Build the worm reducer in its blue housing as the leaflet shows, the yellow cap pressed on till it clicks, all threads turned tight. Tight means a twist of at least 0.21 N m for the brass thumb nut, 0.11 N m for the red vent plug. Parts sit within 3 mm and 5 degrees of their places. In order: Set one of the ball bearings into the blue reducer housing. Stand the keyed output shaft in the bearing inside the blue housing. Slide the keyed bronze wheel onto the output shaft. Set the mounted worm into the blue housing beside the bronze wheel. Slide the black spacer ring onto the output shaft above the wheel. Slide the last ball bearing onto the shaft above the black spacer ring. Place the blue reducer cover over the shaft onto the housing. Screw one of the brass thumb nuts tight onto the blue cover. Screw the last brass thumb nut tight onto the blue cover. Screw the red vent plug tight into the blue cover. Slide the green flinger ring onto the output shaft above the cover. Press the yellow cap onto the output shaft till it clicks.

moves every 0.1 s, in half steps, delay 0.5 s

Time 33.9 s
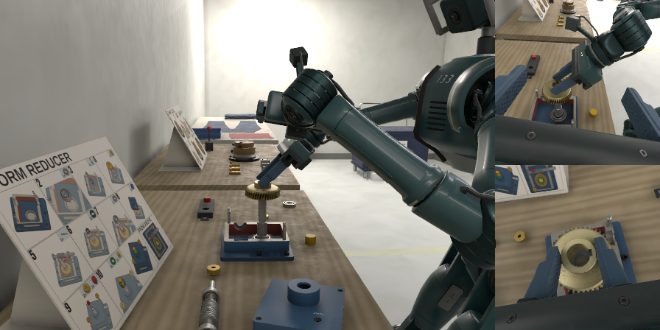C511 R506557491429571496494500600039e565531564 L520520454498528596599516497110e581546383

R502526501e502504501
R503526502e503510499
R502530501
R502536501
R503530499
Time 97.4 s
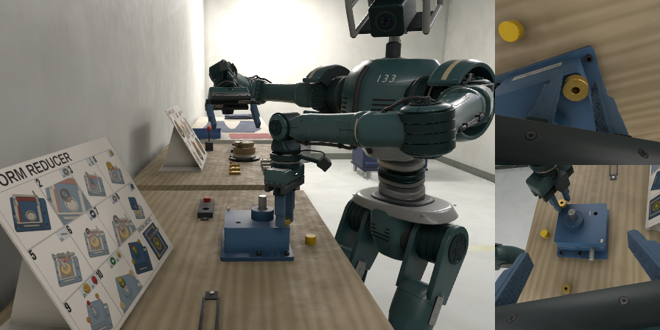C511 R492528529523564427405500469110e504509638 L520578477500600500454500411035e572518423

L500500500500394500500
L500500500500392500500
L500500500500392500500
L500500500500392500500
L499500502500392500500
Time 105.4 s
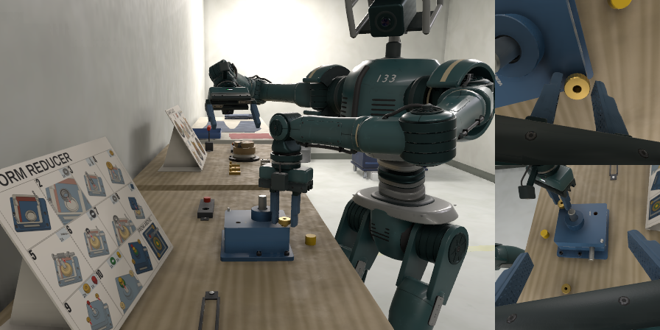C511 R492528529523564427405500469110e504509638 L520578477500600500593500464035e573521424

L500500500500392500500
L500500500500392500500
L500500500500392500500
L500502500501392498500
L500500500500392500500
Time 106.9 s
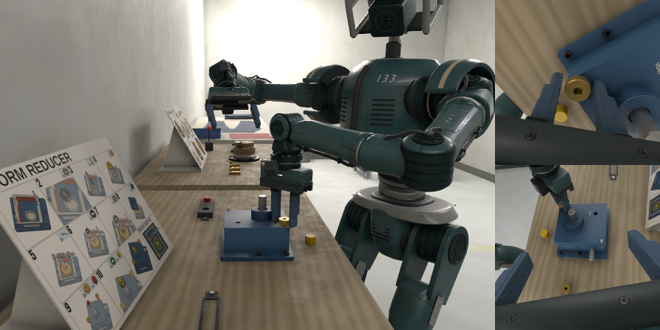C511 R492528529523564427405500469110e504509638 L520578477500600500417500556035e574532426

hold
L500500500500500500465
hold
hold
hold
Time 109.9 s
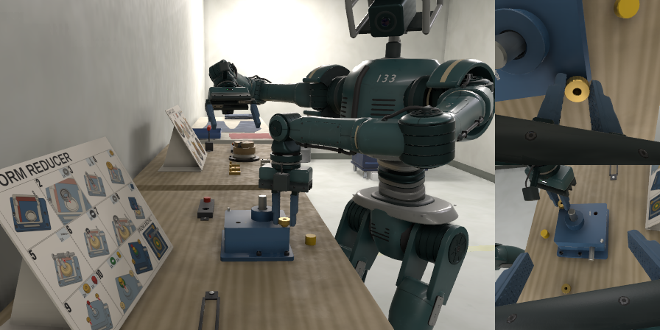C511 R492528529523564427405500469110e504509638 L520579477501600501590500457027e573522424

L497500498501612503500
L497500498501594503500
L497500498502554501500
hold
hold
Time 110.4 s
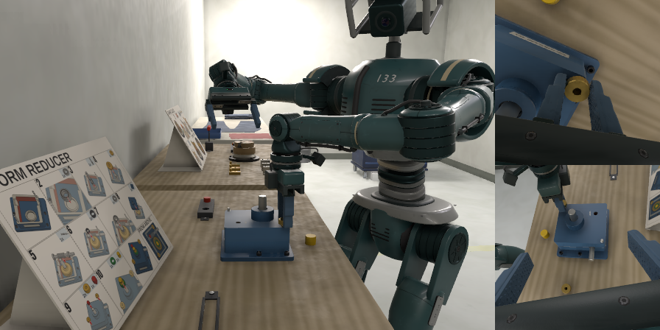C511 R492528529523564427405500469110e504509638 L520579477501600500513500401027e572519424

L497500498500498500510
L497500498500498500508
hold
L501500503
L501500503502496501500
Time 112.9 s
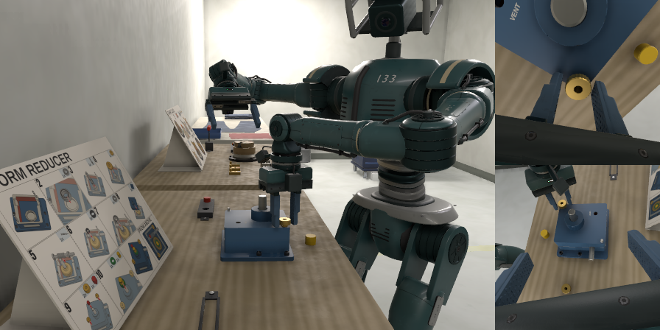C511 R492528529523564427405500469110e504509638 L520579477500600500587500549035e573524424

L500500500501392498500
L500500500498392499500
L500500500498392499500
L500500500500392500500
L500500500500392500500
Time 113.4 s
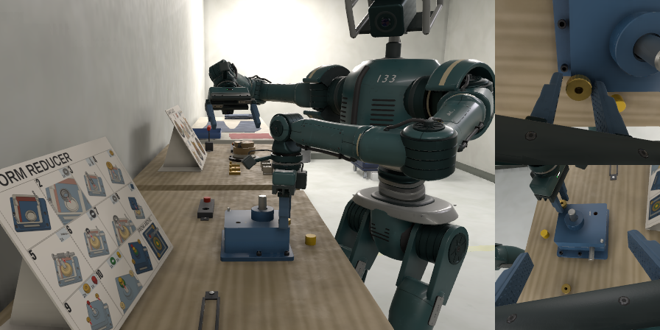C511 R492528529523564427405500469110e504509638 L520579477499600500509500600035e574527424

L500500500500394500500
L500500500500412500500
L500500500500440500500
L500500500500468500500
L500500500501488498500
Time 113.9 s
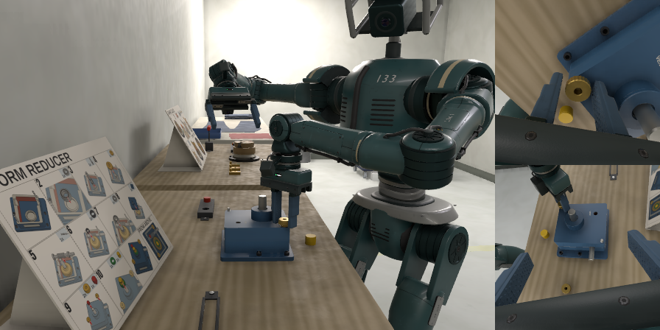C511 R492528529523564427405500469110e504509638 L520579477500600500423500563035e574531425

hold
L500500500500500500465
hold
hold
hold
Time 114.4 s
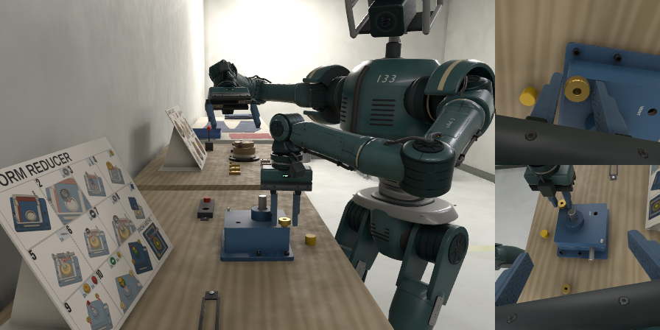C511 R492528529523564427405500469110e504509638 L520579477500600500400500502035e575535426

L500500500500504500500
L500500500500538500500
L500502500500580500500
L500502500500606500500
L500502500500612500500
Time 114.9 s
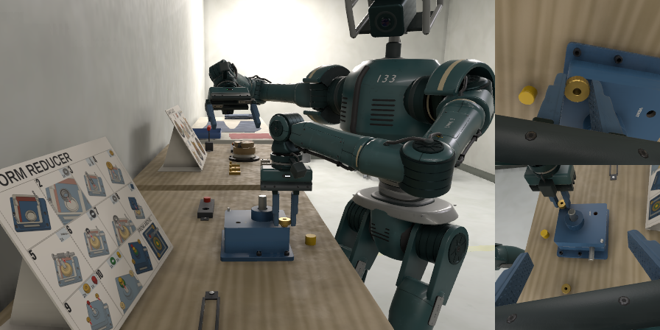C511 R492528529523564427405500469110e504509638 L520579477500600500400500501027e575535426

L502502501500616500500
L502500501499614502500
L503500499499614502500
L503500499500614500500
L503500499500614500500
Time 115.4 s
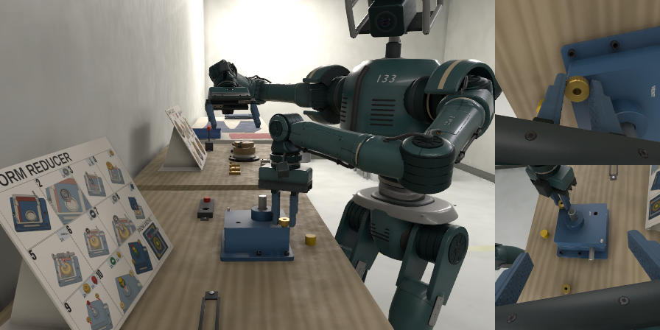C511 R492528529523564427405500469110e504509638 L520579477500600500411500546027e574532426

L504502498500614500500
L504502498500614500500
L502502497500614500500
L502502497500614500500
L503502495500616500500
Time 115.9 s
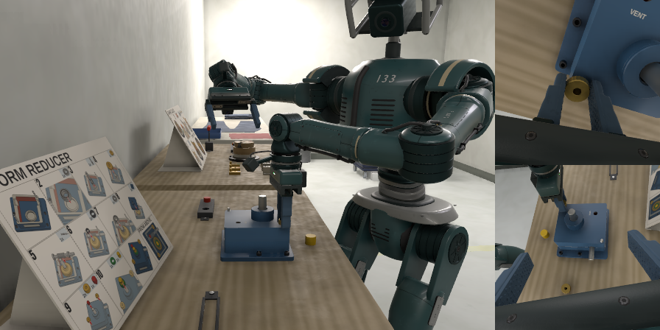C511 R491528529523564427405500469110e504509638 L519579477500600500494500600027e573528425

L501502494500616500500
L501502494500614500500
L501502494499614502500
L499500494499614502500
L499500494499612502500
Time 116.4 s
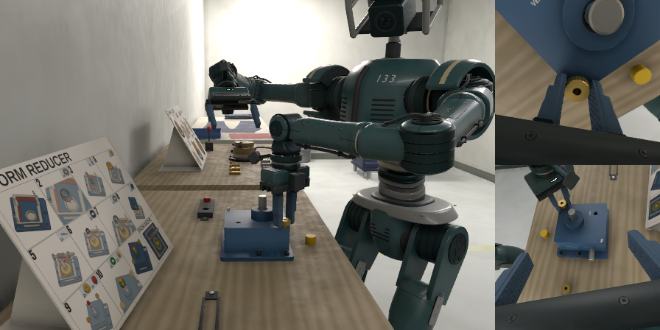C511 R492528529523564427405500469110e504509638 L520579477500600500582500557027e573524424

L499500494499612502500
L499500494499602502500
L496500495499588502500
L496500495501578503500
L496500495501576503500
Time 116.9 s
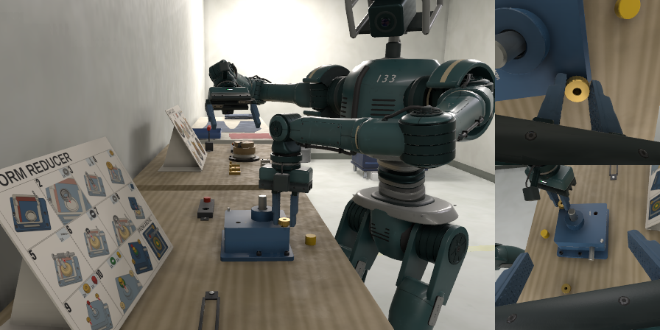C511 R492528529523564427405500469110e504509638 L520579477501600501591500458027e573522424

L498500496499578502500
L499500497499578502500
L501500498499580502500
L499500497499576502500
L499500497500554500500
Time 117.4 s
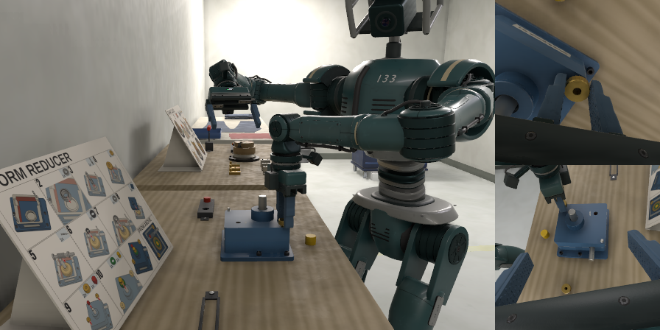C511 R492528529523564427405500469110e504509638 L520579477501600501528500404027e572519424

L499500497500526500500
hold
hold
L499500497499502502510
L499500497499502502508
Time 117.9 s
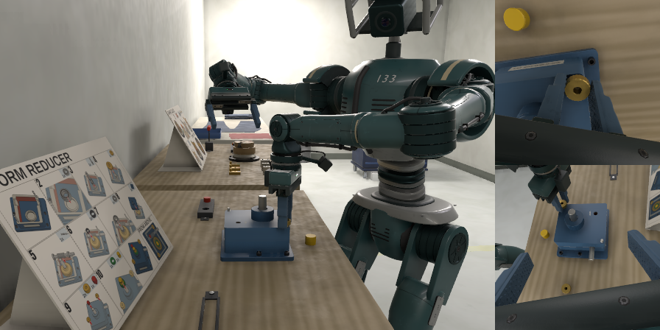C511 R492528529523564427405500469110e504509638 L520579477500600500462500408027e572518423

hold
hold
R503506502501496506460 L499492502
R510524504506484520460 L499476502500498500500
R516544508511470535460 L500466500500488500500
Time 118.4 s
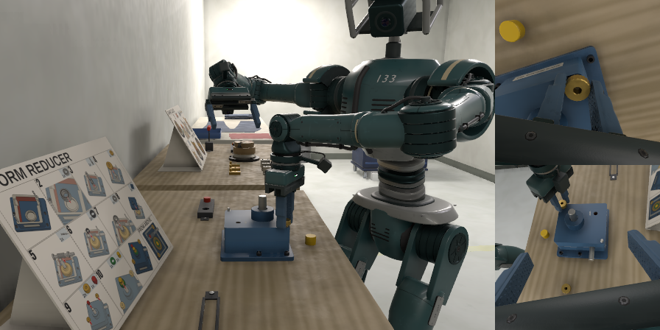C511 R492528529523564427405500469110e504509638 L520579477500600501452500412027e572518423

R524560510514456546460 L499470494500464507500e506478494
R529568511517448553462 L498482487502442513500e517488487
R531574510519442554500 L500488481503430514500
R530574512521438550500 L500490477507424516500
R528572512523436547500 L499492476508424517500
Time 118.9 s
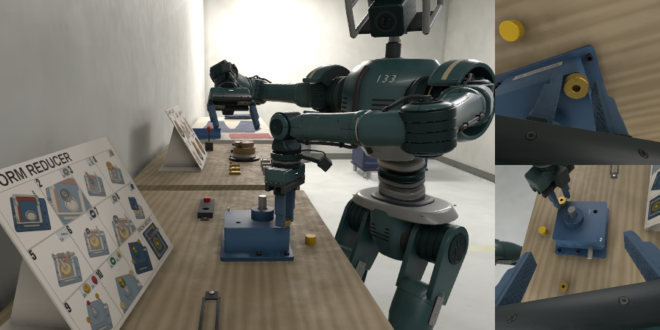C511 R492530529523567429406494465098e504509638 L520577477500600500452500412035e572517423

R528572512525434543500 L499492476511424516500
R528572512524432538500 L500494477512424515500
R528572512526430535500 L499494476514422516500
R527570514527430528500e464514440 L499494476517424518500
R525572513529428525500 L500496474520426517500
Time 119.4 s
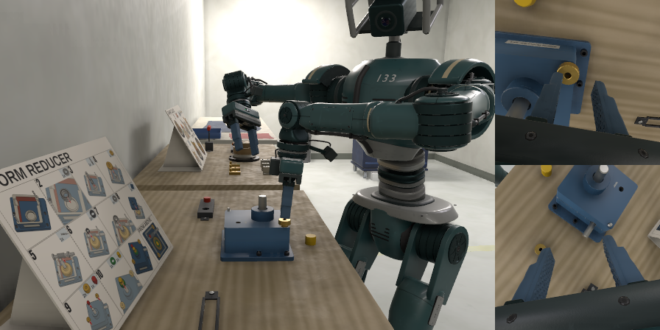C511 R499548532516585450442467425053e500510633 L520572473489599500500500400035e578515419

R522570511530426521500 L500496474523426516500
R520568510527436517500 L499496476523426516500
R514560508518458509500 L500496477525428517500
R509546505510478504500 L500496477527428517500
R505524503 L500494474531428519500
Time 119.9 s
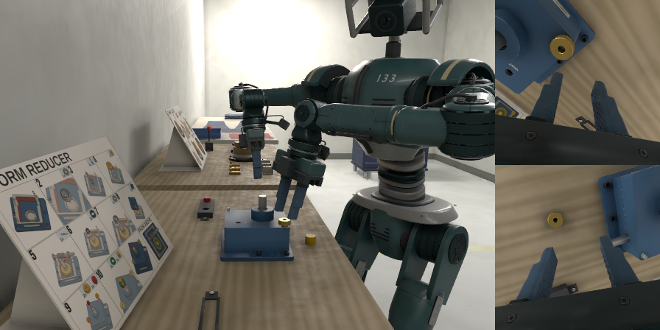C511 R506567535507597479509478403051e491515621 L519570467475597499563515423035e587517415

R502508501 L500496474533430518500
L501496475534432516500
L499494476536432517500
L499494476538434519500
L500496477541434518500e542512497
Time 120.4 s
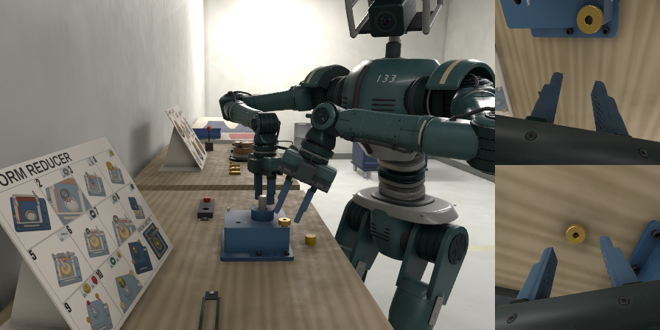C511 R510583537500600500554500416051e485521608 L519569461461592498591538483035e597522412

L501496475543436517500
L501496475543438517500
L500496474545438518500
L499496476547440519500
L501496475548442518500
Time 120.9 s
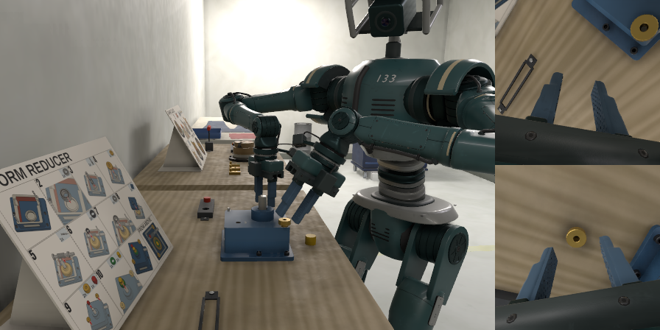C511 R511584538500600500555500416051e485521608 L519567454447585498573547550035e608528410

L501496475544450515500
L502496471533464511500
L502498473519480507500
L502498485507492504500
L500500496502498501500
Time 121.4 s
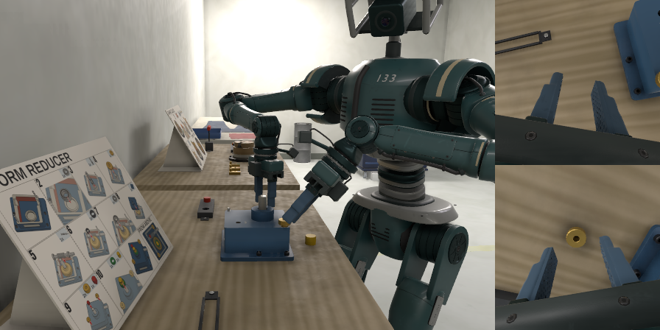C511 R511584537500600500555500416051e485521608 L519566447435576497524524594035e619532410

hold
hold
R497520501
R497540501502500501487
R497550501
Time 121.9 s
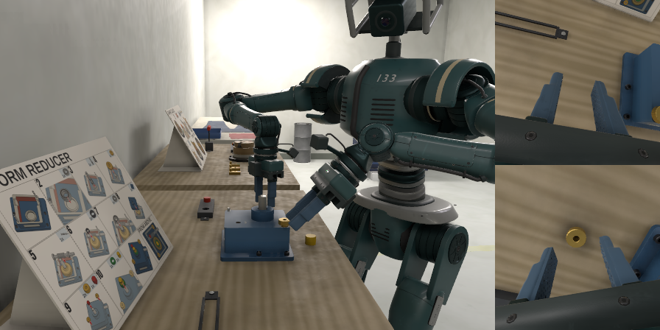C511 R511584537500600500555500416051e485521608 L520565441429571496495500600035e626533411

R497546501
R499532502
R500516500
hold
hold
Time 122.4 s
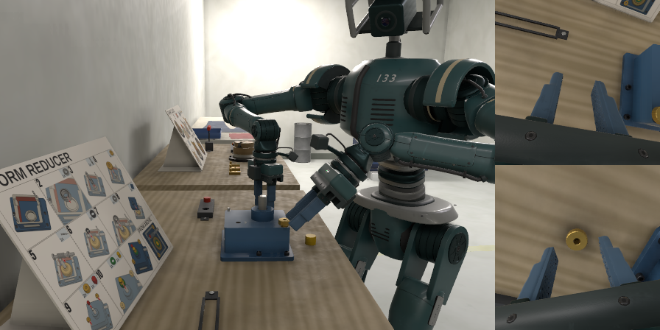C511 R510588538500600500555500416044e485523608 L520565441429571497495500600035e626533411

R500500500500500500463
hold
hold
hold
R500496500
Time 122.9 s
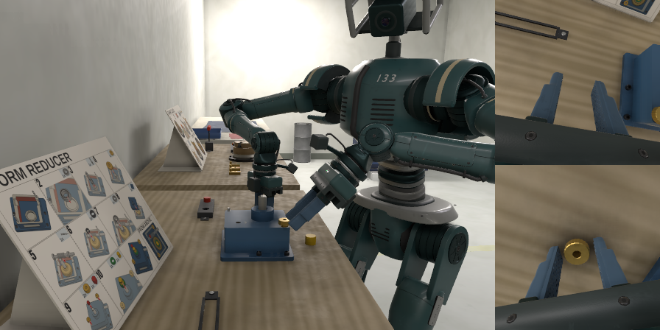C511 R510595537500600501554501416038e486526607 L520565441429571497495500600035e626533411

R496482495
R490464489
R477448472
R464438455
R454434441
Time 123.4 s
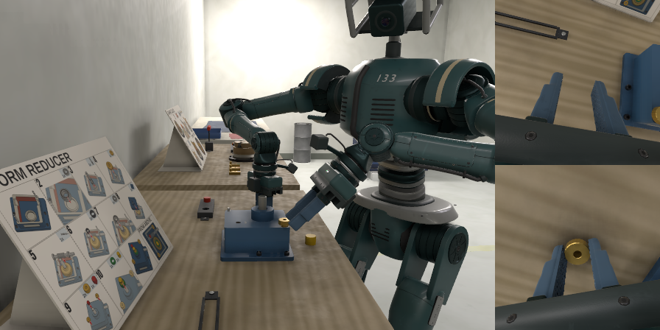C511 R510595537500600501554501416027e486526607 L520565441429571497495500600035e626533411

R450438436e481466451
R446444432
R444452431
R443462428
R444472431
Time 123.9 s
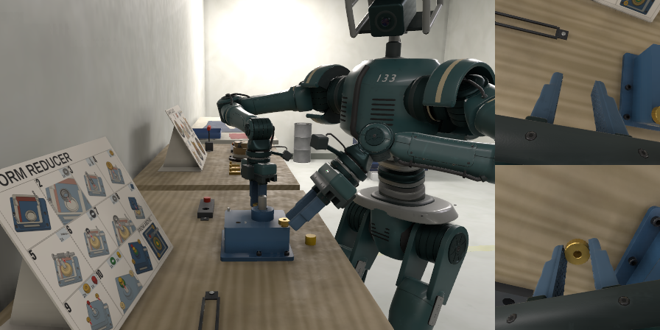C511 R505583531500600501555501416027e484522603 L520565441429571497495500600035e626533411

R453488443
R467498459
R485502479
R494502494
hold
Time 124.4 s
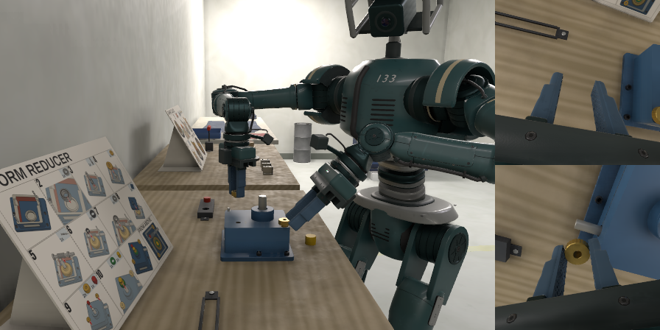C511 R490571513500600501555501416027e480516588 L520565441429571496495500600035e626533411

hold
R509502496498500499500
R520506494
R519514493
R509522496
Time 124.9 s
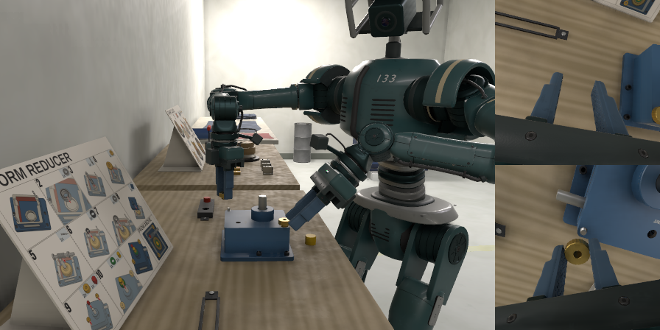C511 R484570505500600501555501416027e479515580 L520565441429571497495500600035e626533411

R503522499
R501518503
R499516502
R500514500500506500500
R500510500500544500500
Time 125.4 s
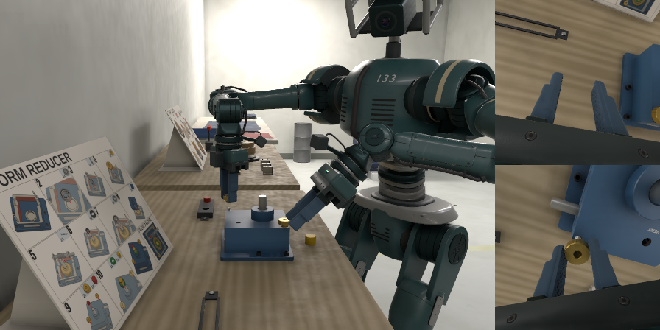C511 R487572504500600500555500416027e480516579 L520565441429571497495500600035e626533411

R502504501500586500500
R502504501500608500500
R502504501500614500500
R502504501500614500500
R502504501500614500500
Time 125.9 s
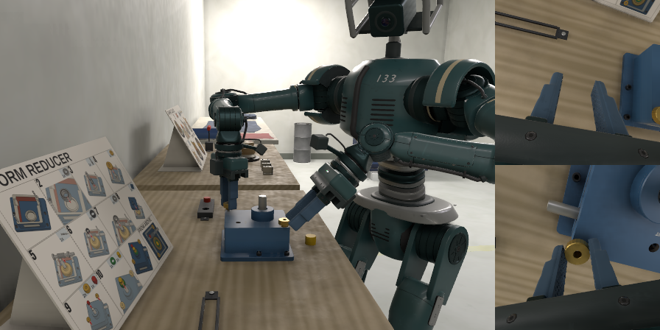C511 R487576504500600500551500414027e480518579 L520565441429571497495500600035e626533411

R502504501499612502500
R502504501501614503500e501506498
R502504501502614501500
R502504501500612500500
R502504501500614500500
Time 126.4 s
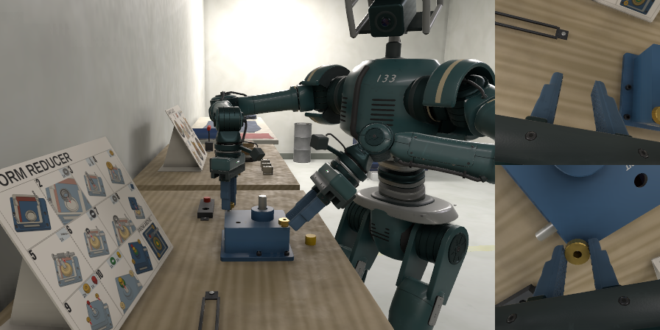C511 R487576504500600500458500409027e480520579 L520565441429571497495500600035e626533411

R502504501502614501500
R502502501502612501500
R502502501501612503500e501504498
R502502501501614503500
R502502501502614501500
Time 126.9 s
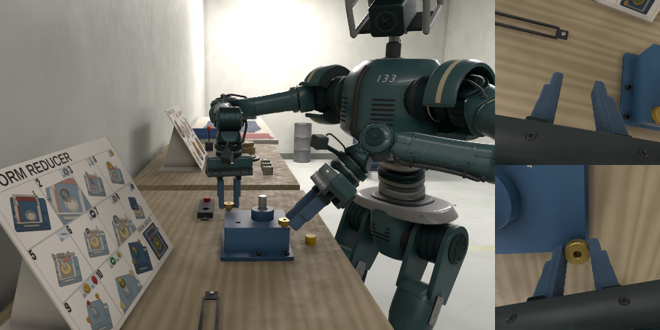C511 R487576504500600500401500487027e480522579 L520565441429571497495500600035e626533411

R502502501502612501500
R502500501502612501500
R502500501502612501500
R502500501502612501500
R502500501502612501500
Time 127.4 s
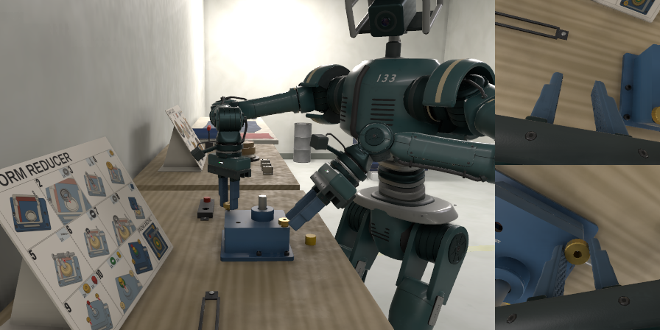C511 R487576504500600500437500577027e481524579 L520565441429571497495500600035e626533411

R502500501502612501500
R502500501502612501500e501506498
R502498501501606498500
R502498501501568498500
hold
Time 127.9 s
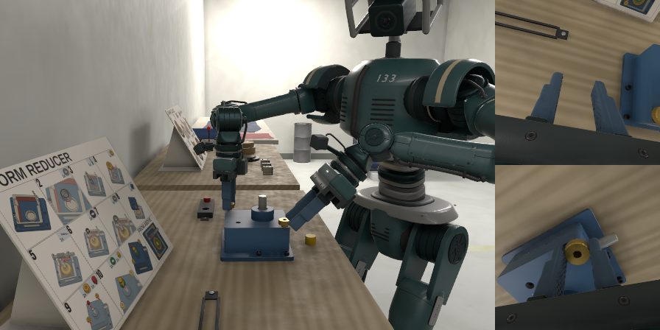C511 R487576504500600500532500595027e482528579 L520565441429571497495500600035e626533411

hold
hold
R503498502502500501510
R503498502502500501508
hold
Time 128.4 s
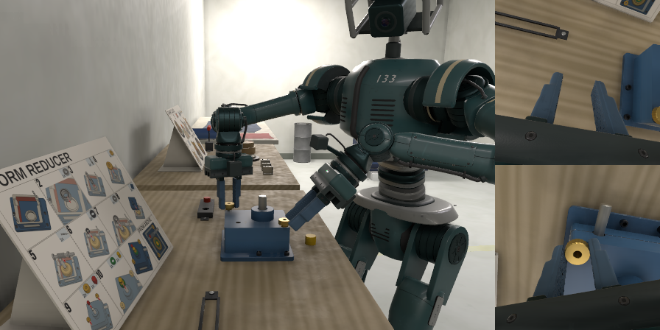C511 R487576504500600500590500543027e482530579 L520565441429571497495500600035e626533411

R498500499
R498500499499476497500 L500500500
R500500500499432497500
R500500500500400500500
R500500500500390500500
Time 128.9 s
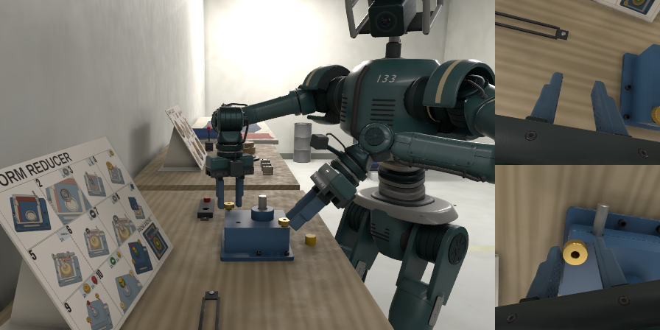C511 R488576505500600500591500542035e482530579 L520565441429571497495500600035e626533411

R500500500500390500500
R500500500500390500500
R500500500500388500500
R500500500501390498500
R500500500501390498500
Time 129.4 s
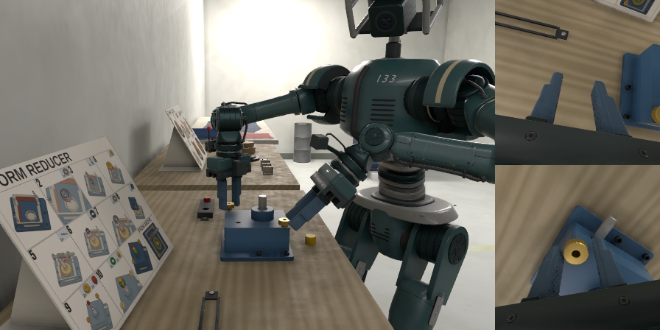C511 R488576504500600500559500581035e482529579 L520565441429571497495500600035e626533411

R500500500498388499500
R498500499498388499500
R500500500500390500500
R500500500501390498500
R500500500501388498500
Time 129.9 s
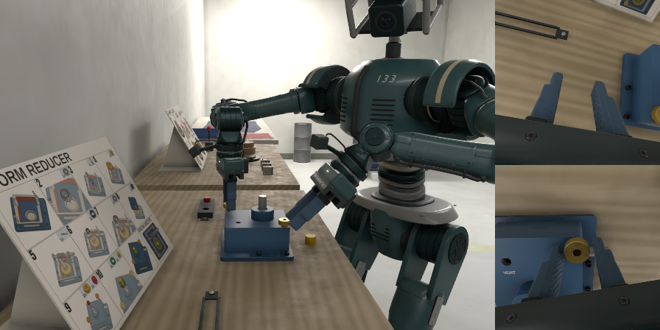C511 R488576504500600501464499593035e481526579 L520565441429571497495500600035e626533411

R498500499500390500500
R500500500498390499500
R500500500498390499500
R500500500500388500500
R500500500500388500500e497482501
